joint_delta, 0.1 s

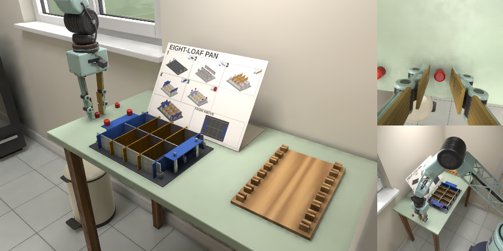R joints -14 44 112 0 24 104, 727 169 28, 0 0 -100, -100 0 0, 39. Torso joints 150. Base. Camera 106 -791 542, 69 55 -47, 62 -78 -1

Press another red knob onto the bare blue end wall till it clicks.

R500500500500500500462 B500500500
